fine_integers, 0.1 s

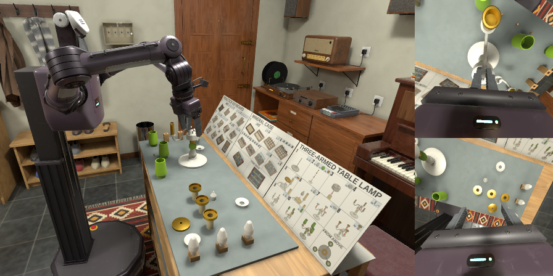R 529 -363 370, 18 11 -98, 53 -85 0, 80. L 547 12 226, 1 0 -100, -52 85 0, 10. Base. Camera 450 -1202 714, 15 90 -41, 99 -16 1
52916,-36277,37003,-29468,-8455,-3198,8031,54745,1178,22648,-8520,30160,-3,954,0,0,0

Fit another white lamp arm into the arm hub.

52911,-36247,37010,-29479,-8461,-3198,8030,54670,1282,22205,-8460,30280,-24,0,-2,-2,3
